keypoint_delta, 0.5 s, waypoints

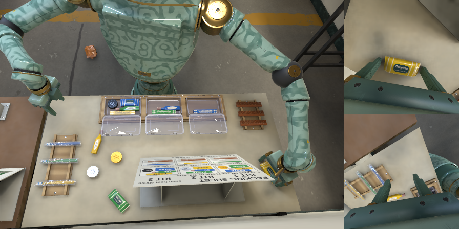R -414 752 405, 0 100 -1, 21 1 98, 60. L 469 876 180, 0 100 0, -44 0 90, 105. Base. Camera 883, 5 89 45, 100 -6 0

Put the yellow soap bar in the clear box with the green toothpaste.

R500500500 L500501500513499474487499527
